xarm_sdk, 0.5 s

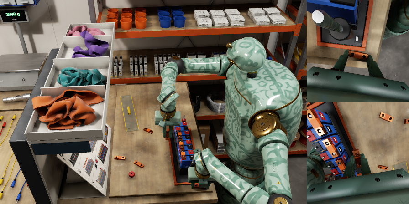R 455 70 139, 0 1 -100, 99 -13 0, 15. L 336 281 33, -2 -20 -98, -100 9 0, 50. Base. Camera 558 1042 1077, -3 -79 -61, -100 6 -2
right.set_servo_cartesian([454.8, 69.8, 138.9, 180.0, -0.5, 82.4])
right.set_gripper_position(117)
left.set_servo_cartesian([335.6, 280.6, 33.3, -179.8, -11.4, -95.3])
left.set_gripper_position(387)
base.move(0.0, 0.0, 0.0)

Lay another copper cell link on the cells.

right.set_servo_cartesian([400.4, -3.7, 154.2, 180.5, 0.2, 91.4])
right.set_gripper_position(64)
left.set_servo_cartesian([335.4, 280.7, 32.8, -179.9, -11.3, -95.3])
left.set_gripper_position(327)
base.move(0.0, -0.1, 0.0)
